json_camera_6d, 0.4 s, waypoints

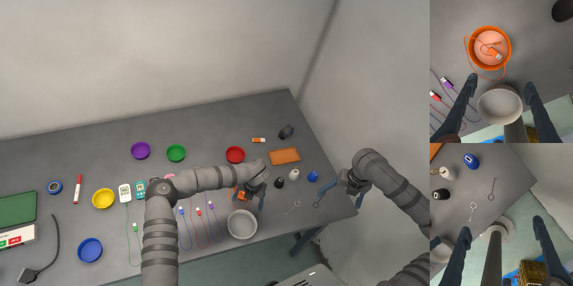R 460 204 1136, -4 56 83, 94 29 -16, 124. L 133 239 1248, -4 56 83, 93 33 -18, 96. Camera 1227, 4 -56 -83
{"right": {"position": [0.460, 0.204, 1.136], "rotation": [0.329, -0.774, 0.542, 0.943, 0.293, -0.155], "gripper": 0.124}, "left": {"position": [0.133, 0.239, 1.248], "rotation": [0.374, -0.760, 0.532, 0.927, 0.328, -0.183], "gripper": 0.096}}

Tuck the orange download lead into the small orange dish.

{"right": {"position": [0.460, 0.204, 1.136], "rotation": [0.329, -0.773, 0.542, 0.943, 0.293, -0.155], "gripper": 0.124}, "left": {"position": [0.131, 0.251, 1.263], "rotation": [0.410, -0.742, 0.530, 0.911, 0.361, -0.200], "gripper": 0.058}}
